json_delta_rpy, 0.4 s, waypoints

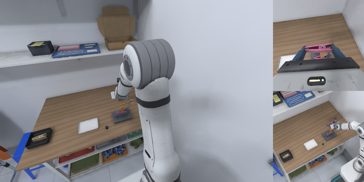R 630 1 251, 75 -6 -66, -8 -100 0, 84. Base. Camera 3 117 768, 73 -30 -61, -38 -92 0

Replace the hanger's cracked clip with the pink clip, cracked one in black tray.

{"arm": {"position": {"x": -0.1, "y": -0.1, "z": -2.1}, "rotation": {"roll": 0.2, "pitch": 0.4, "yaw": 0.0}, "grip": 0.91}}
